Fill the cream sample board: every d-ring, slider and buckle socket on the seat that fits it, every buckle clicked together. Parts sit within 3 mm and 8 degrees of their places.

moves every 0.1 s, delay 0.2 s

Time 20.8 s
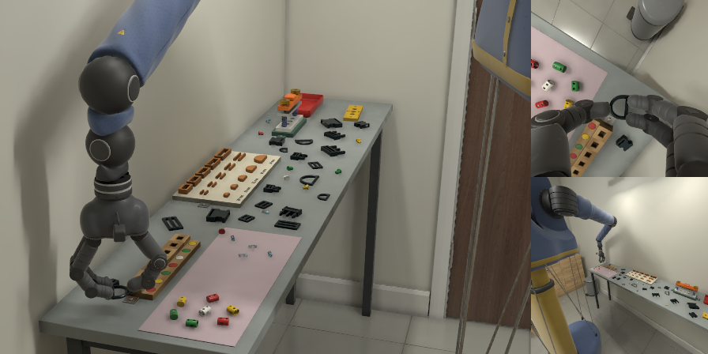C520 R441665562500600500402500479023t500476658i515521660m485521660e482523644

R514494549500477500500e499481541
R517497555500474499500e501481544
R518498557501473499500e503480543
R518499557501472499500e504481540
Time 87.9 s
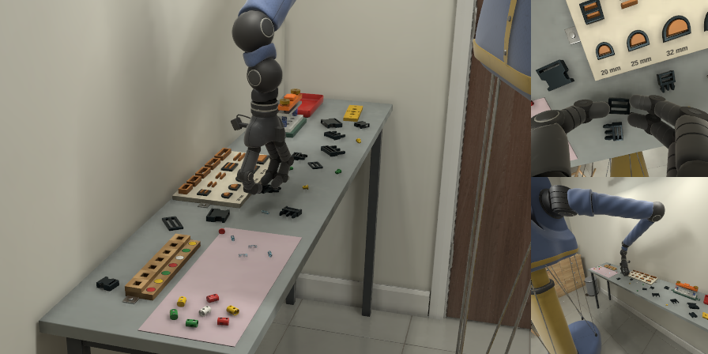C520 R501668688500600500559500580027t500474659i515524660m485524660e540518766

hold
hold
R497492502500499501500
R492486507500497501500
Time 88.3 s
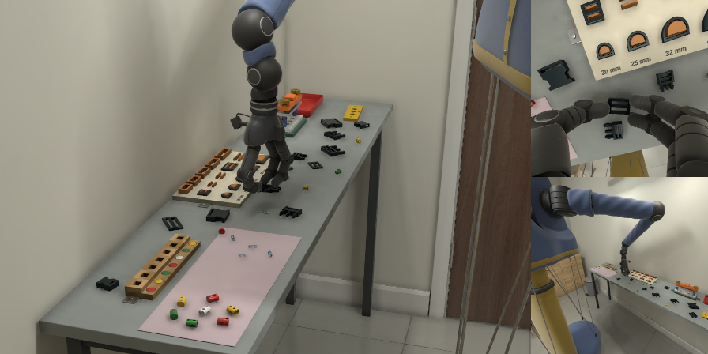C520 R501668688500600500559500580027t500474659i515524660m485524660e539517766

R480486517501492502500
R466489526502488504500
R457494533502486505500
R454499537503485505500e501494501
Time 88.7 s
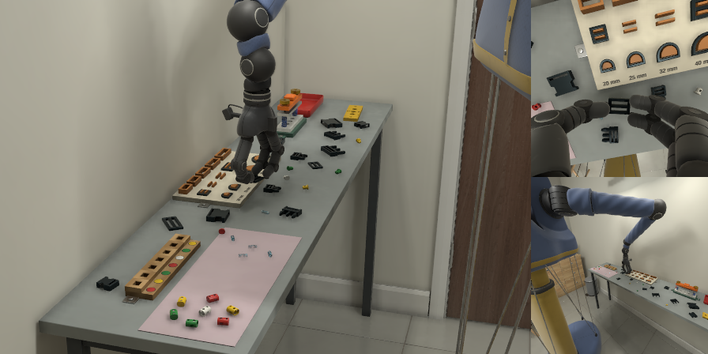C520 R494663694497600501552500585027t500474659i515524660m485524660e542515768

R459506534503486504500e496496498
R467511526503488504500
R481512515502493503500
R492510506501497502500
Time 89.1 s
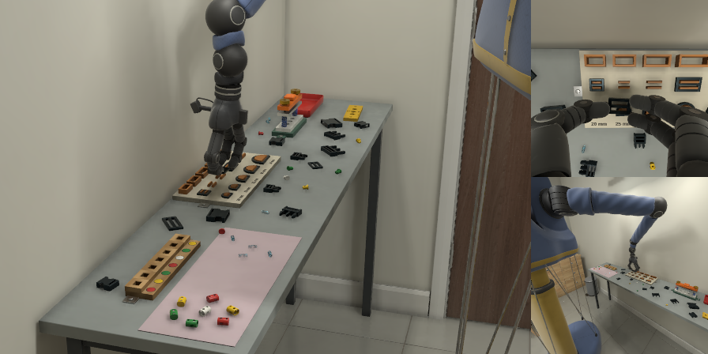C520 R475665709491600503532500595027t500474659i515524660m485524660e542512768

R499505501
hold
hold
R501502499
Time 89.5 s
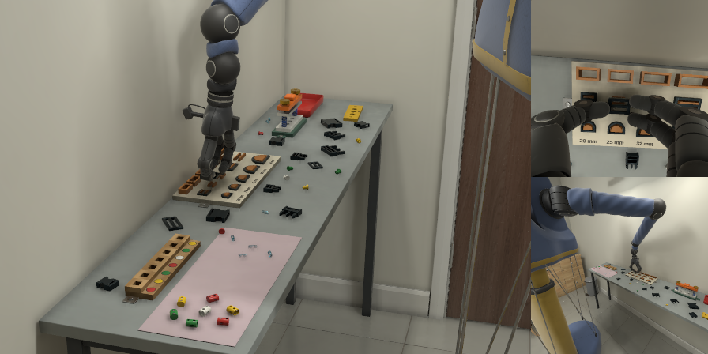C520 R471669712489599504528499596027t500474659i515524660m485524660e540514767

R500505499501500500500
R500507499502500500500
R500508498
R501507498
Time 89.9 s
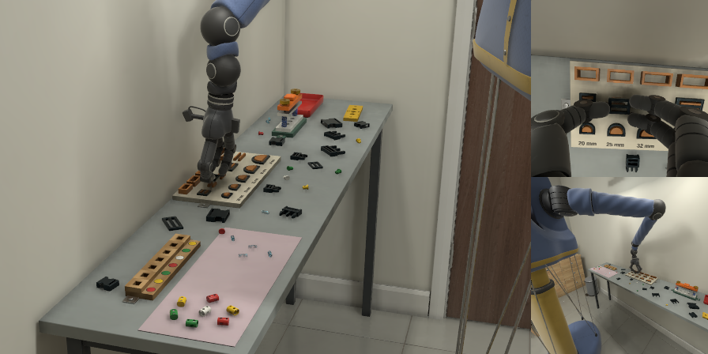C520 R471671712489599505528498596027t500474659i515524660m485524660e540515767

R501505499
R501503500
R501502500
R501501499
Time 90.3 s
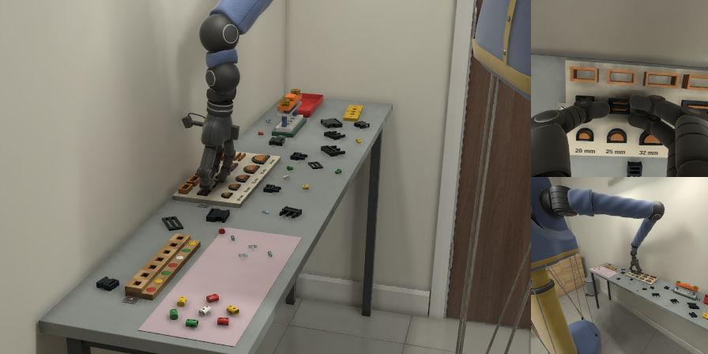C520 R470674712489599506528498596027t500474659i515524660m485524660e538517765

hold
hold
Rt500503499i500497499m500497499
Rt500500501i500499500m500499500
Rt500498500i500502500m500501500
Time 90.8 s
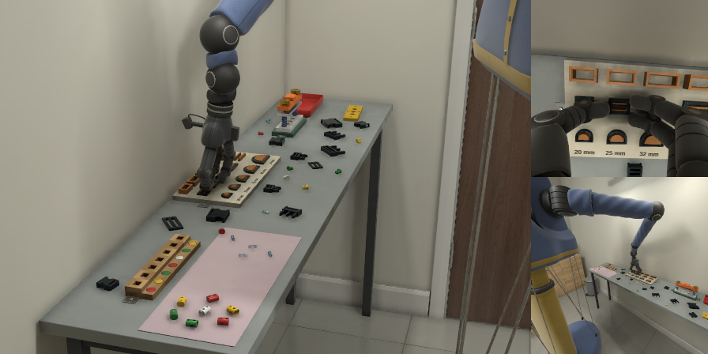C520 R470675712489599506528498596027t500474659i515524660m485524660e538517765

Rt500497500i500503500m500503500
Rt500496500i500504500m500504500
hold
Rt500496501
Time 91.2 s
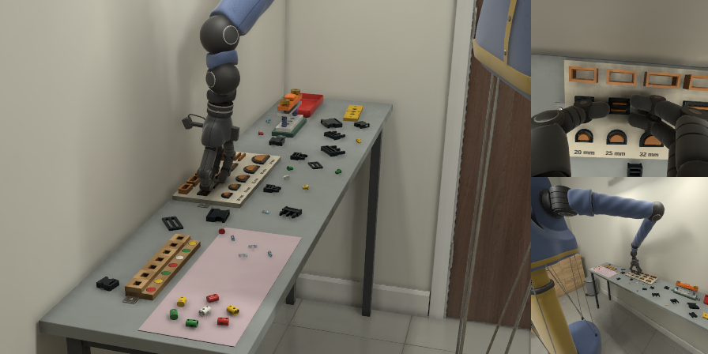C520 R470675712489599505528498596029t500474658i515525660m485525660e538517765

Rm500502501
R504498498t500496501
R508495497m500502501
R516488494t500497501m500501500
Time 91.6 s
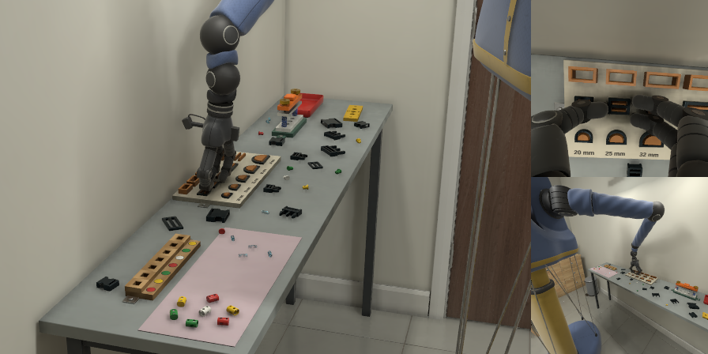C520 R470675712489599505528498596034t500471658i515528660m485528660e538517765

R528479491t500500501
R532474483500503500500t500497500i500505500m500504500e513490510
R527476475500507500500e503492503
R513483463499511500500t500498499e487499491
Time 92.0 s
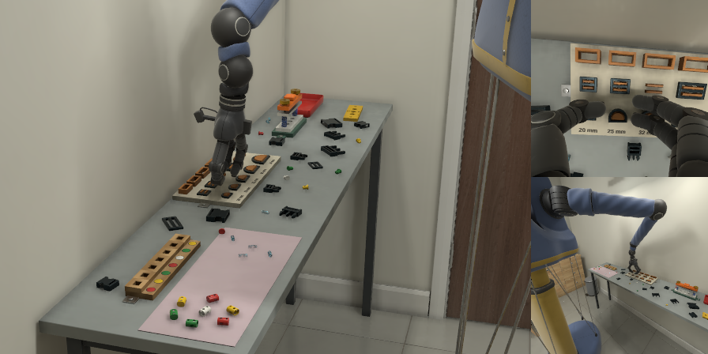C520 R479669709488599506529498596038t500468659i515528660m485529661e543515768

R498492451497517499500e471506479
R487498442496522499500e461511470
R483499440497524500500m500500499e458512465
R481498440497525500500
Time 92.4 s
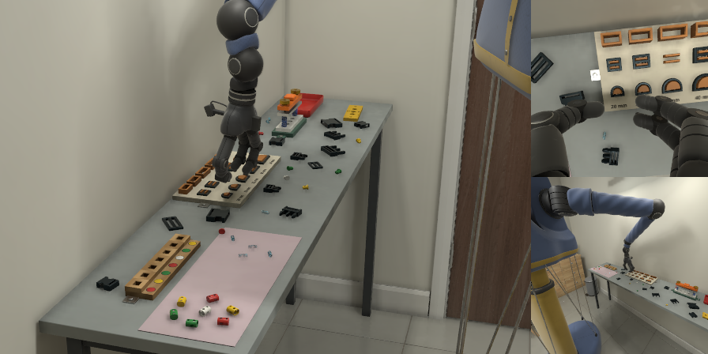C520 R483663691489599505548501588044t500466658i515533660m485532661e538514765

R481499441496524500500
R476501449497521500500
R469503464498517500500
R465505481498511500500e481507476
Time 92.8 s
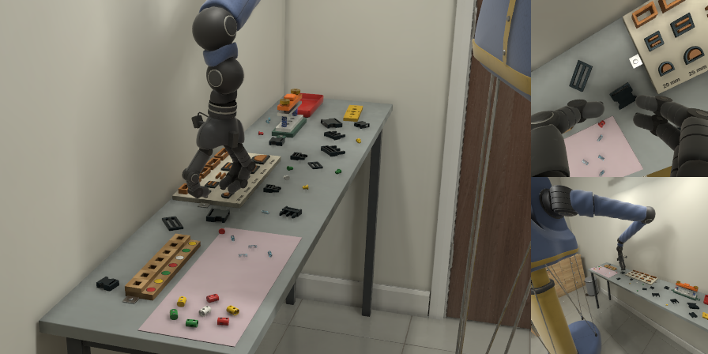C520 R474663665491600503577505564044t500466658i515533660m485532660e520519749

R465506496499505500500
R473504504500502501500
R484502504
R493500502
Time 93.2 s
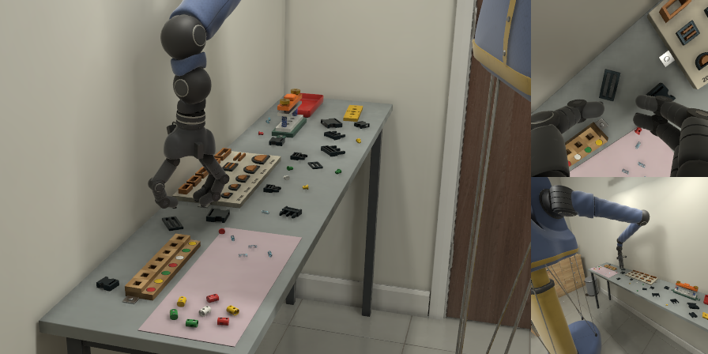C520 R459666659493600503585505552044t500466658i515533660m485532660e510523737

hold
hold
hold
hold
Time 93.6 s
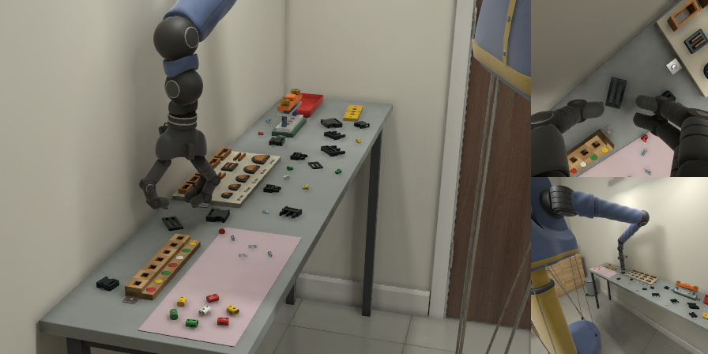C520 R456667660492600503585505552044t500466658i515533660m485532660e510523736

hold
R501499500
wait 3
R499501499
R497505500499500500500
